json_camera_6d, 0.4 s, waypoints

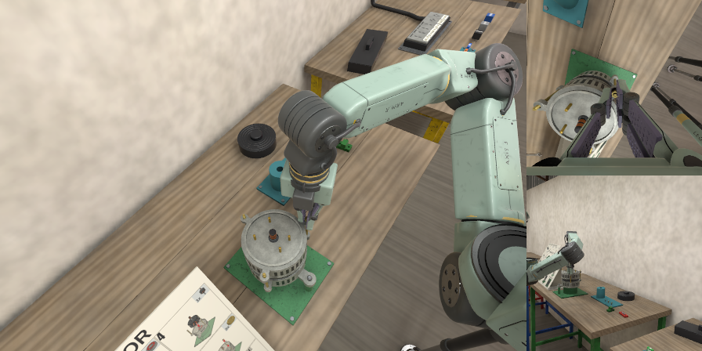R 87 80 579, 9 60 79, 95 19 -26, 6. Base. Camera 700, -10 -60 -79
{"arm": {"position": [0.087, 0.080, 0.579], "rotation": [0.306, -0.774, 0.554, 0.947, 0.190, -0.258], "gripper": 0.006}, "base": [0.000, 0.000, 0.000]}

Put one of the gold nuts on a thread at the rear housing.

{"arm": {"position": [0.087, 0.081, 0.581], "rotation": [0.600, -0.669, 0.439, 0.794, 0.434, -0.425], "gripper": 0.004}, "base": [0.000, 0.000, 0.000]}
